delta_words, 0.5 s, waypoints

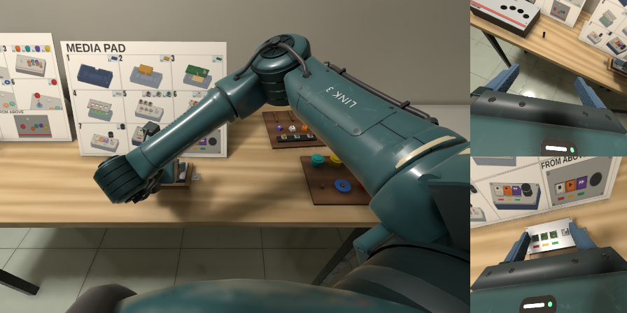R -176 412 376, 1 67 74, 100 0 0, 78. L -517 250 74, -19 64 74, 97 1 25, 110. Base. Head -29 45. Camera 457, 0 71 71, 100 0 0

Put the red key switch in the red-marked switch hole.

R right 1 up 27 away 1 tipnear 1 L up 1 B500500500
